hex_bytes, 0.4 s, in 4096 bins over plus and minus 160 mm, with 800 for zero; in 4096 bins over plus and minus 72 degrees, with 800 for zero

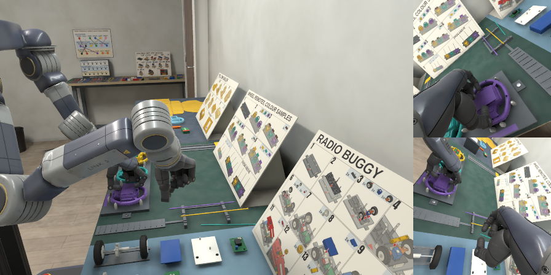R -87 349 565, 0 100 0, 18 0 98, 5, tips 17 32 106, 18 61 108, 6 44 74, -10 40 66, -22 39 60. L -242 434 745, 3 100 0, -99 3 -17, 22, tips 17 -21 106, 17 -72 108, 7 -43 72, -10 -41 61, -22 -39 56. Base. Camera 473, -1 34 94, 100 2 0

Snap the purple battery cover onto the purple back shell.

800800800800800800F358008008008008008008008008008008008008008008007F98037AE800800800C6C800800800800800800800802817801803830803802829800800800
